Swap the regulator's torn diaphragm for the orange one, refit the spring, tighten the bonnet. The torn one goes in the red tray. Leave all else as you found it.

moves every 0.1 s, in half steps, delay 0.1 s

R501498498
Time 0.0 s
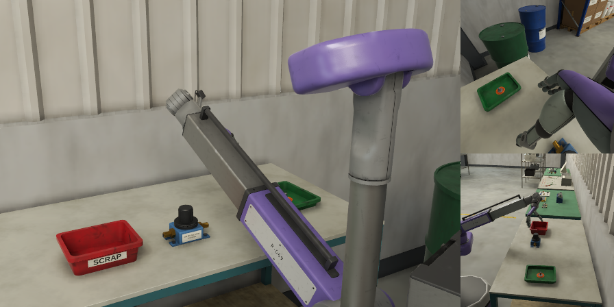C517 R494615642512577562589519459093t515490622i521603619m504605623r487605619l472601598e475583601

Rm500499500
Ri498500500m500485501r500493502l500498501
R503498499i496500500m500461494r500464501l501481507
Ri495500500m501442477r501442485l504457503
Rm502449466r503439464l509440482
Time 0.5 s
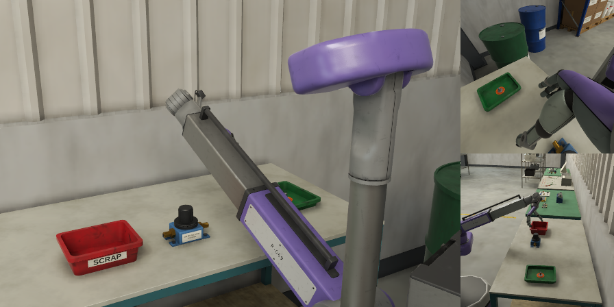C517 R494615642512577562589519459080t515490622i518603619m504567618r487571621l473582605e475583601

Rm502470470r504461462l509451468
Ri499500500r503484472l507474470
Rm501497493r501497489l503492483
Rr500499495l501499495
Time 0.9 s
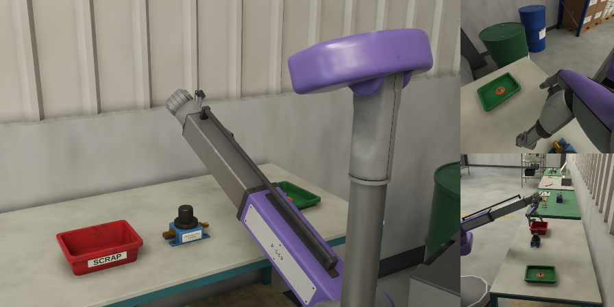C517 R494615642512577562589519459065t515490622i516603619m506537588r491532581l481533573e475583601

R501494498r500499497l501499498
R501486498r500499497l501500499e500488500
R501474498e500476500
R503462499e500464500
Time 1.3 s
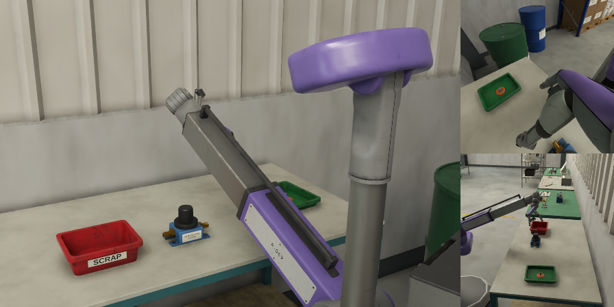C517 R494612642512577562589519459065t515490622i516603619m506537587r491532579l482532571e474581601

R503452499e500454500
R503442499e500444500
R501444498e500446500
R501452498e500454500
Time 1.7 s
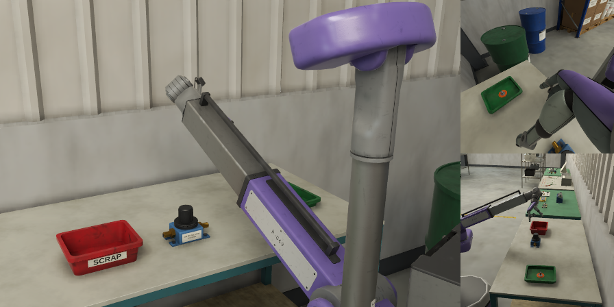C517 R494602642512577562589519459065t515490622i516603619m506537587r491532579l482532571e475570601

R501460498e500462500
R503464499e500464500
R503456499e500458500
R503452499e500452500
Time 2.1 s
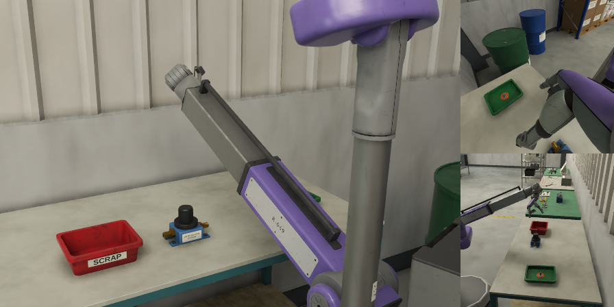C517 R494594643512577562589519459065t515490622i516603619m506537587r491532579l482532571e475563601

R501448498e500450500
R501454498e498454499
R501450498e500452500
R504452498e501452498
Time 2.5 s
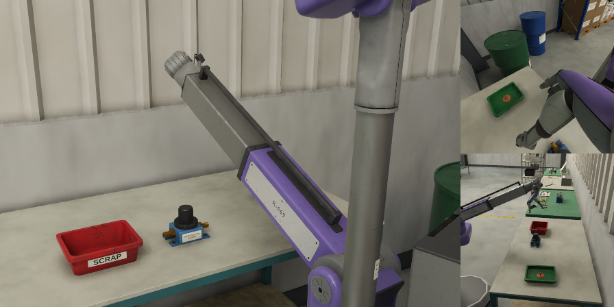C517 R494585643512577562589519459065t515490622i516603619m506537587r491532579l482532571e474553601

R504448498e501450498
R503454499e500456500
R501458498e499460502
R501456498e500458500
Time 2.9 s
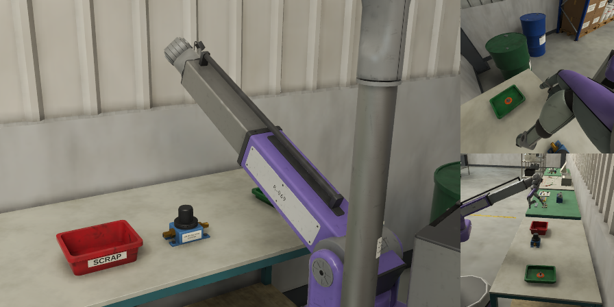C517 R494576642512577562589519459065t515490622i516603619m506537587r491532579l482532571e475544601

R503458499e500458500
R503460499e500460500
R503466499e501464498
R501474498
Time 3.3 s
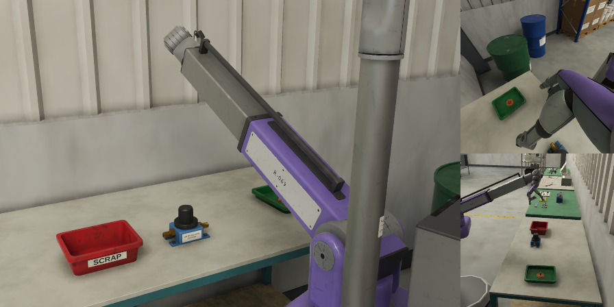C517 R494569643512577562589519459065t515490622i516603619m506537587r491532579l482532571e475538601

R501486498
hold
Re503494499
hold
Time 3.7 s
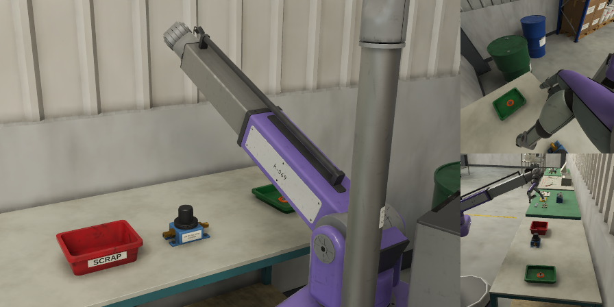C517 R494567643512577562589519459065t515490622i516603619m506537587r491532579l482532571e474535601

R504496498
hold
R502500497506498499500t500503500i500497501
R498508496519496494500t500507500i500494502
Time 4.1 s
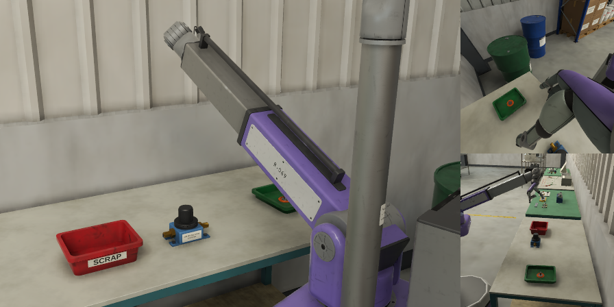C517 R494567642512577563589520459064t515491622i516603619m506537587r491532579l482532571e475535600

R494520491536492491500t500510500i500492502
R490532486551488486500t500511500i499490502
R490540486562484484500t500506501i500494502m500499499l500500499
R489542485565480484500t500501500i500505499m500499500l501500500
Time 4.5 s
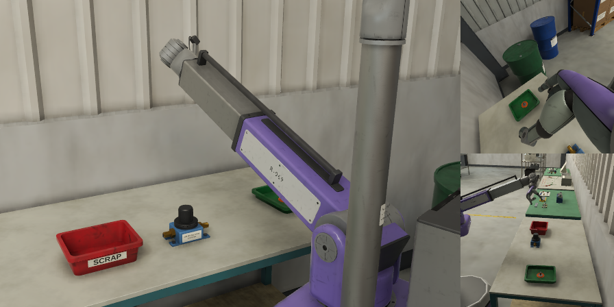C517 R493571642512558581593522470048t515501622i515593621m506537587r491532579l482532571e474545591

R490544486563474483500t500501500i500504500
R492546487559468485500t500502499i500499500m500500501l500500501
R492548490556464485500
R492548490552458485500t500501500
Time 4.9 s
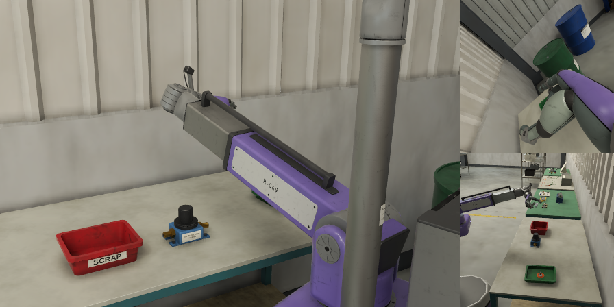C517 R490580640497514599598518500045t515504622i515593621m507536587r491532578l481532571e479576571

R492550490547452484500
R492552490542446485500i500501500
R491554492533440484500
R492554494523436484500t500506500i500498500m500500499l501500500
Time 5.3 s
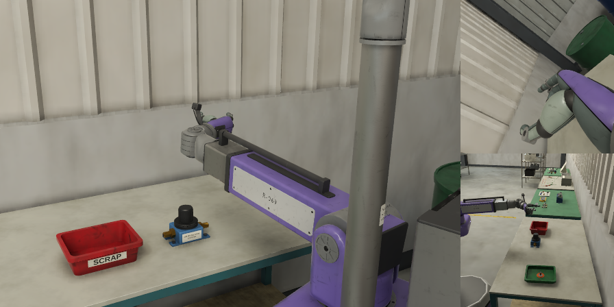C517 R486589638463488592593502537046t515504622i515594621m507536587r491532578l481532571e493599562

R492554494510434485500t501520499i501484502m500499497r500499496l501500497
R490554493499432484500t500499500i500499500m500501500r500500499l501500500
R489556495487434484500t500495500i500501500m500501501
R488558497475438480500t499491500i499504500r500500501
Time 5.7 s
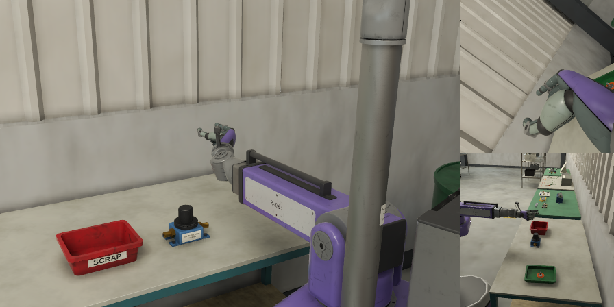C517 R482598636430490571571493570034t516512622i516587622m507536586r491531577l482532569e508607560

R488548497472448481500t500495500i500502500
R492534497472464484500i500501500
R497524498477478487500
R500522500477486487500
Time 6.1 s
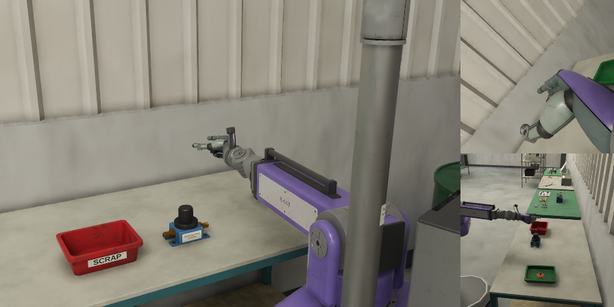C517 R479608634411510544545501589044t515504622i516590622m507537587r491531578l482532570e521606564

R496518499479486488500
R493520500476484486500
R487530498463482480500
R481538496450484470500
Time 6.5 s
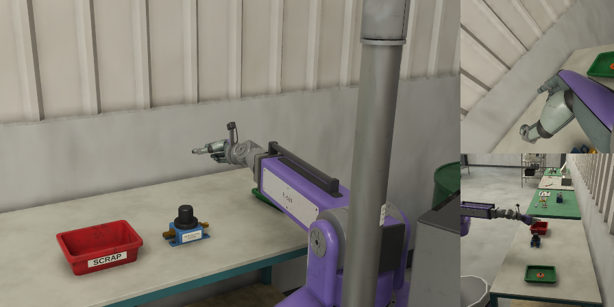C517 R477614634409526532536514592044t515504622i516590622m507537587r491531578l482532570e522601568

R479542495444490464500
R480542494443498459500
R480540494446508455500
R480538494448514455500
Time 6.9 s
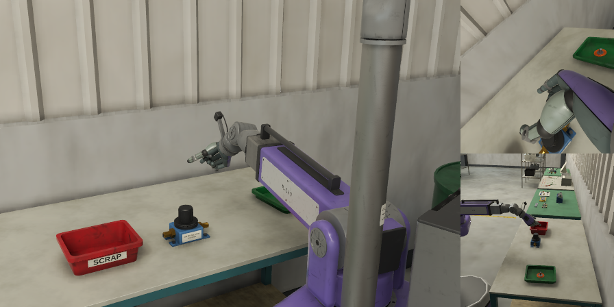C517 R473624632419557514541538583044t515504622i516590622m507537587r491531578l482532570e514590577

R478536492454520454500
R477536491458526452500
R477534491462532450500
R476534493466534447500
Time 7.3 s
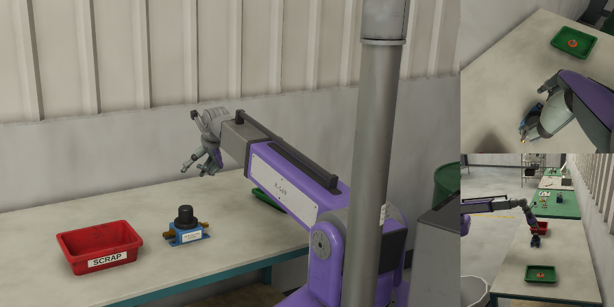C517 R470631631439579506563543565044t515504622i516590622m507537587r491531578l482532570e500585584

R476534493471536446500
R476534493476538447500
R477532491483540447500
R478532492487538448500
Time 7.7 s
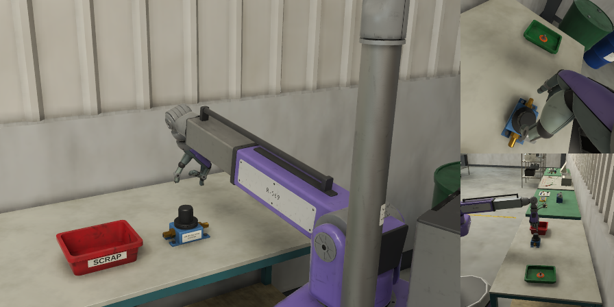C517 R467639629476597502591522535044t515504622i516590622m507537587r491531578l482532570e470587595

R480526494492532456500
R486520495495524468500
R492512497498512482500
hold
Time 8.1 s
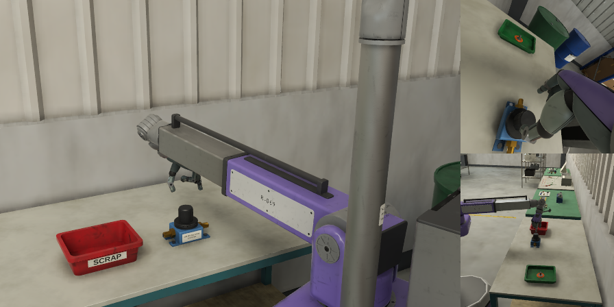C517 R465643628499600501598500518044t515504622i516590622m507537587r491531578l482532570e455594600

R501500498498500499500
hold
hold
R502514489500506500500
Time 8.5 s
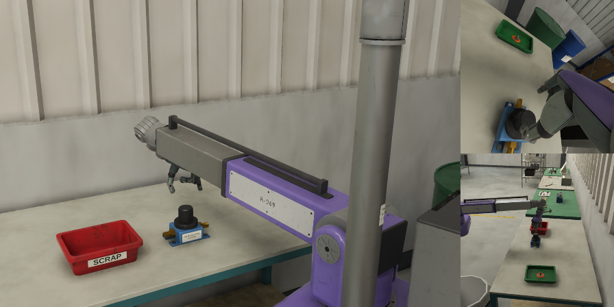C517 R465643628500600500598500518044t515504622i516590622m507537587r491531578l482532570e454594600

R503532478500516500500t500501500i500499500
R503556471500524500500t500504500i500496501
R504570469500526500500t500505500i500495501
R505570475499526502500t500508500i500493501
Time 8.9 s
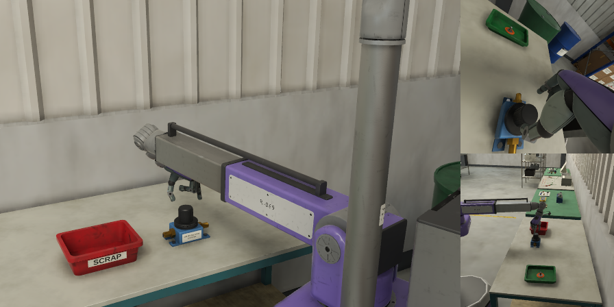C517 R465653623500600500600500504040t515507622i516587623m507537587r491531578l482532570e453603599

R503552488499526502500t499509499i499491500
R502532497500520500500i499489500
Rt500506500i500490500
Rt500496501i500490500
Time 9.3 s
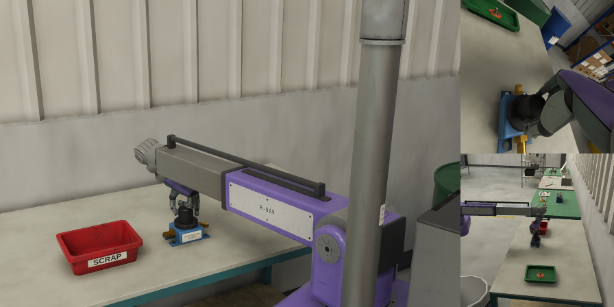C517 R465661622500600500600500491026t515515622i515575623m507537587r491531578l482532570e453610601

Rt500492500i500495500
Rt500498500i500497500
Rt501516497i502485497m500499498r500499497l501500499
Rt502531493i504472492m500498496r500499496l501499497
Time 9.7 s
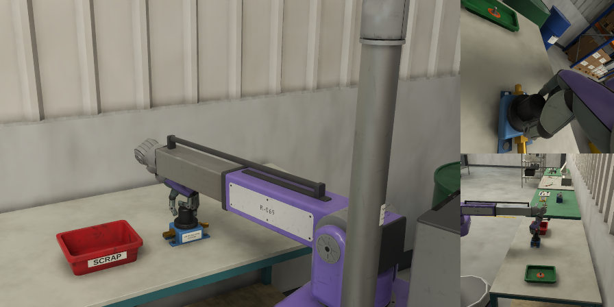C517 R465661622500600500600500491024t515514622i515570623m507537587r491531578l482532570e453609601

Rt503534490i505465488m500498496r500499496l502499496
R501498498i506466488m500498496r500499496l502499496
Rt504533489i506465487m500498496r500499496l502500496
Rm500498496r500499496l501499496
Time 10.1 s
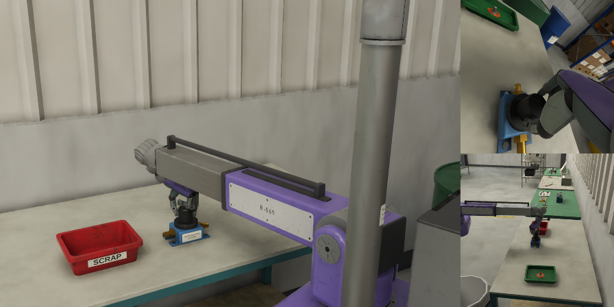C517 R465661622500600500600500491020t515516622i515569623m507534582r492530573l483530565e453610601

Rt503530491i505468490m500499496r500499496l501499496
Rt504532489i506466488m500499496r500499496l501500496
R503496499t504532490m500499496r500499496
Rt503528492i504469491m500499496r500499496
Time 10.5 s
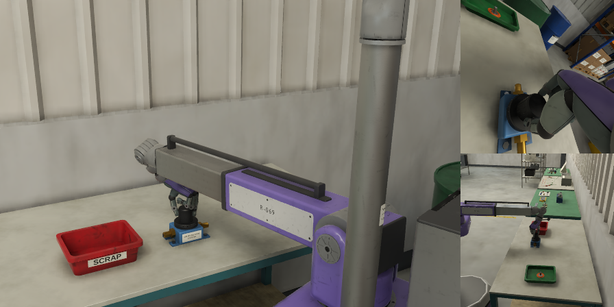C517 R465661622500600500600500492019t515517622i515569623m507533577r492529569l484530560e453609601

Rt502519496i503478495m500499496r500500496l500500498
Rt502512497i502485497m500499496r500500496
Rt502511498i502486498m500500496r500500496l500501498
hold
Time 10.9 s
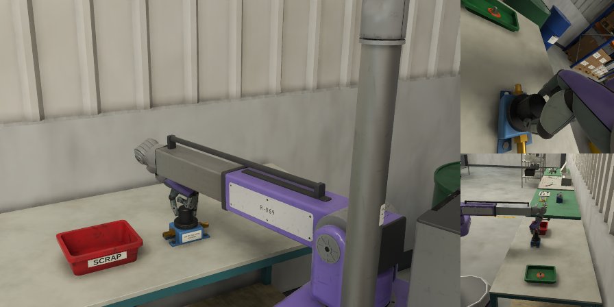C517 R465660622500600500600500492020t515516622i515570623m507532572r492528566l483530557e453609601

R503496499500498500500t502515497i502482496m500501498r500500497
R503498499500496500500t502517497i502482496
R501498498500490500500t502520496i503480495
R501496498500480500500t502524494i503476494
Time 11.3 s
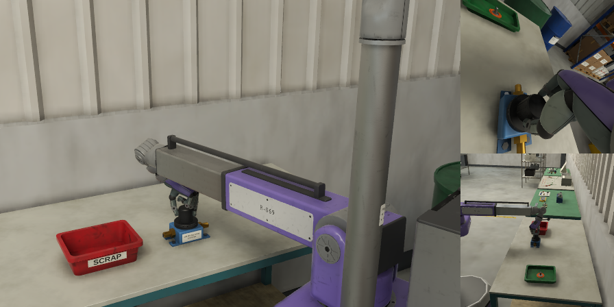C517 R465660622500600500600500494020t515515622i515569623m507533570r492528564l483531556e454609600

R502496501500464500500t502527493i504473492
R502496501500434500500t501530491i505469490
R502498501500406500500t499533490i506465488
R501496503502390501500t497533489i506464487
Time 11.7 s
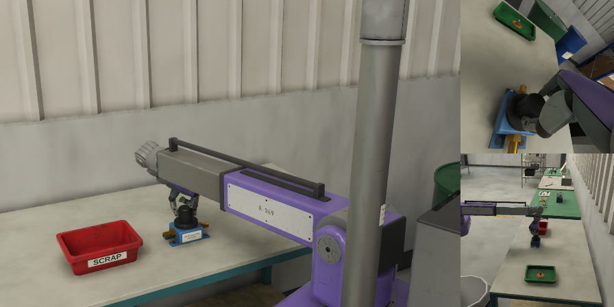C517 R466660622500600499594500533019t520517622i515569623m507533570r492528564l483531556e457609590

R499496502502386501500
R497498501502386501500t497532490i506466488
R499498497500386500500t500530490
R499498494500388500500t501528491i505468489
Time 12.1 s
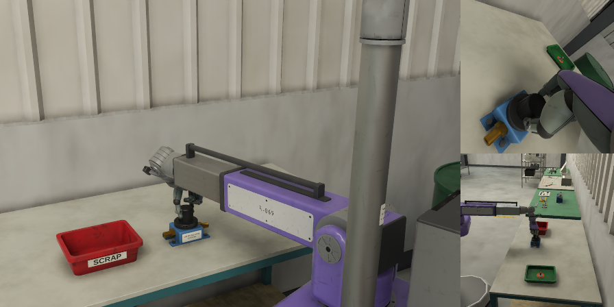C517 R465660623501600499546500589018t516518622i515570623m507533570r492528564l483531556e472609577

R500498493501388503500t500526492i505468490
R500498493501386503500t499525493i505469491
R500498493501388503500t500523493
R500498493499388502500t504522494i498466490
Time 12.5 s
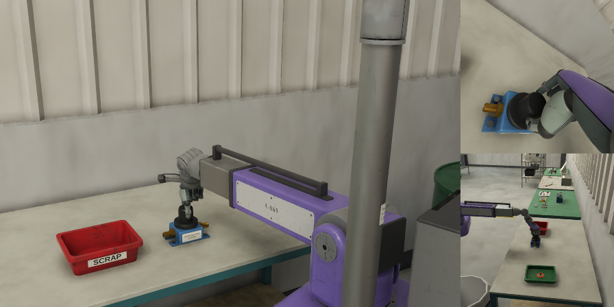C517 R464660623501600500473500596017t513520621i514572623m507533570r492528564l483531556e489609576

R503496492499388502500t503521494i505467491
R503498492498388503500
R501498491499386502500t509523493i498463488
R506496492497386501500t506522494i506465490
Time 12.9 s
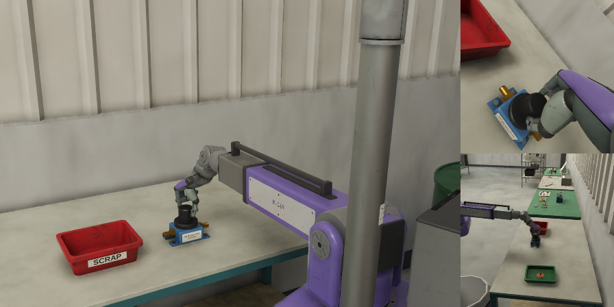C517 R464660623501600501415501552017t513520621i514573623m507533570r492528564l483531556e501609588

R504498491497386501500t505520494i506467491
R504498491496388502500i505468492
R505498489496386502500t507519495
R507498490497386501500
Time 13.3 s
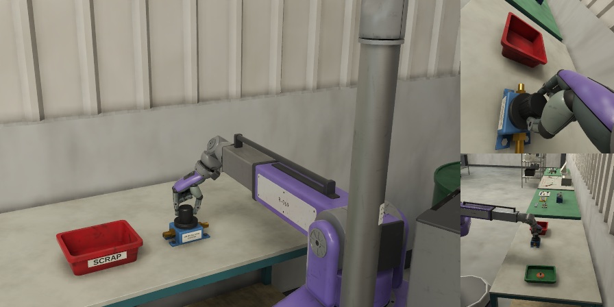C517 R464660622500600501402500480018t511520621i514573623m507533570r492528564l483531556e501609607

R507496493497386498500t509520495i505469492
R509496494497388498500
R509496494497394498500
R509496494497414498500t509523494i505468491
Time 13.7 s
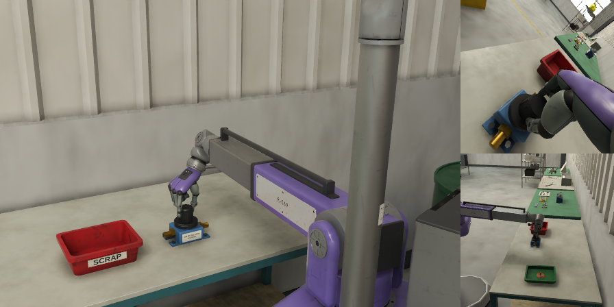C517 R464660622500600501442501419019t512518622i514571623m507533570r492528564l483531556e488609623

R511496495497440498500t509525493i506467490
R509498497497468498500t509527492i506467490
Rt509528492
R509496497498498499500t509529491i506466489
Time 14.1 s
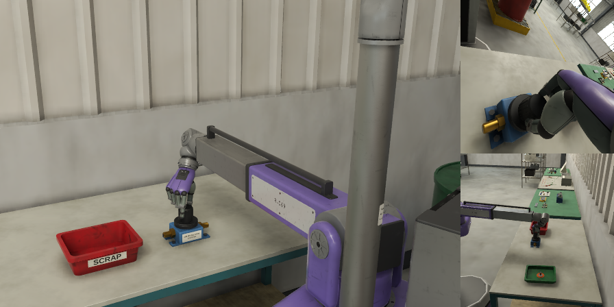C517 R464660621500600501466501406019t513517622i514570623m507533570r492528564l483531556e481609626

hold
Rt508526494i505469491
R508496498498504499500t504512498i502486498r500500499
R506496502498508499500t500500499i500501500r500500501
R506496502498510499500t500499500r499500500
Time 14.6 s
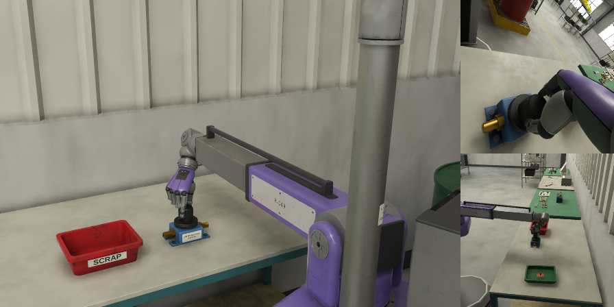C517 R464660621500600501465501406020t512517622i514571623m507533570r492528564l483531556e482609626

R504496501498510499500r500500499
R503496499498520499500t501499500i500499500r500500499
R501498498499532502500t500498500i500499500
R503498499499556502500t500495500i500504500m500500503r500500502l500500502
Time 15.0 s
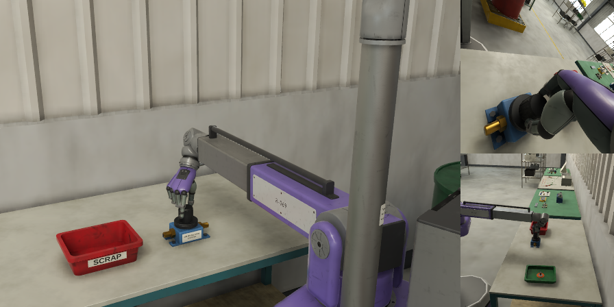C517 R464660622501600500456500410022t512516622i514574623m507533570r492528564l483531556e485609625

R500498500500584500500t502494500i501510499m500502506r500501505l500499505
R502498501500604500500t502497500i501511499m500502508r500501505l499500506
R501496498502610501500t502500500i500506500m499502511r499502509l499501510
R501496498502610501500t501502500i500500501m499502510l500501506
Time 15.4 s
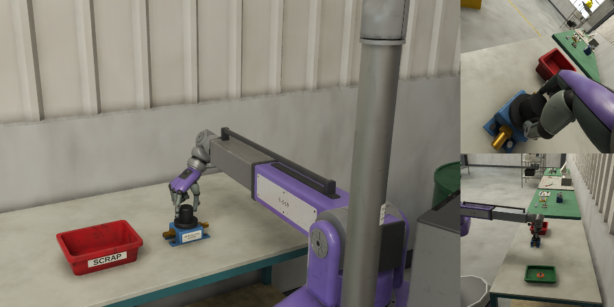C517 R464660622501600500414501448033t514511622i515584622m507534577r492529569l482531561e497609615

R501498498502610501500r499502506
R503498499502612501500r500501503l500501502
R503498499502612501500m500501502r500501502l500501502
R503498499502612501500l500501504
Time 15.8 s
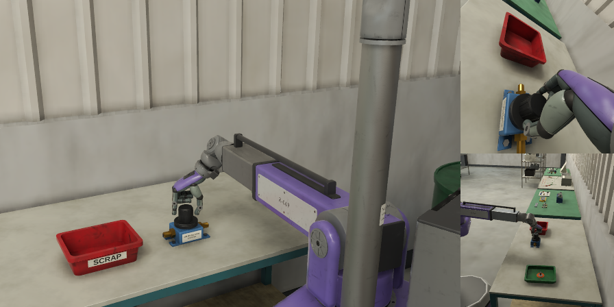C517 R464660622501600499401501511032t515512622i515583623m506536585r491531576l482532566e502609600

R501498498502612501500r500500501
R501498498503610499500m500500501
R501498498503610499500
R501498498503610499500l500500501
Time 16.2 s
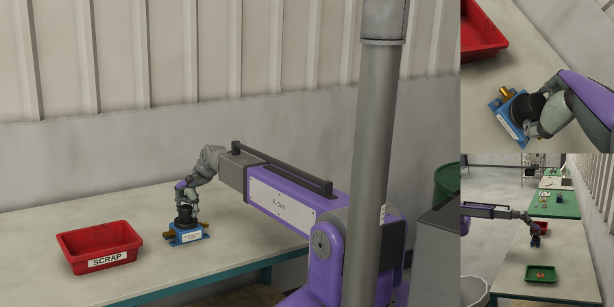C517 R464660622500600498441501581031t515513622i515583623m506536586r491531578l482532570e495608580

R501498498503612499500
R500498500502610497500
R502498501502612497500
R502496501501612498500
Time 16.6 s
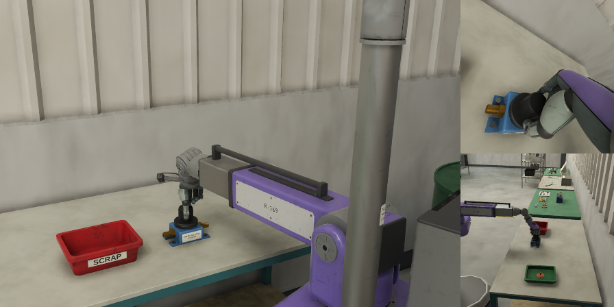C517 R464660622499600499503501600031t515513622i515583623m506536587r491531579l482532570e483609575

R503496499501612498500
R501498498499612497500
R503498499499610497500
R501498498499612497500
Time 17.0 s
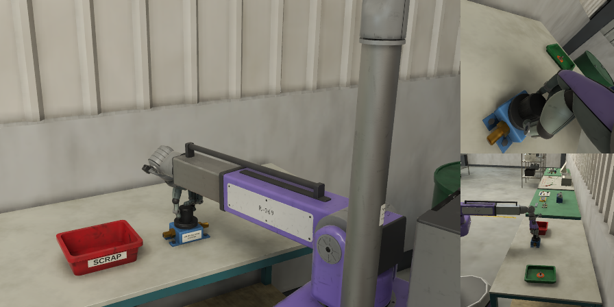C517 R465660622499600500576501565031t515513622i515583623m506536587r491531579l482532570e461609584

R502498497497610498500i500502500
R502498497497594498500t500503500i500498500
R501496498497568498500t500507500i500495500
R501496498498536499500t501510500i500491500
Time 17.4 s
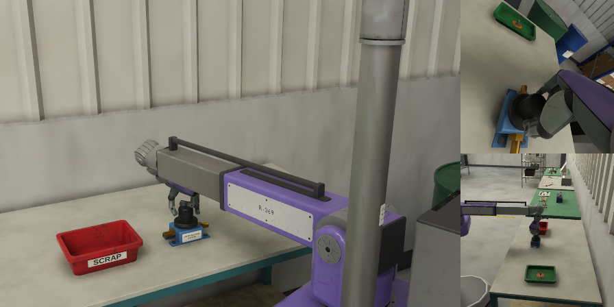C517 R465660622499600501600501503030t515514622i515582623m506536587r491531579l482532570e453609599

R503496499498510499500t500509500i499490500
R503498499498490499500t500495500i500490500
R503498499500476500500t501502499i501497500m500500499r500500498
R501498498500448500500t502517496i503485498m500499496r500499496l501500497
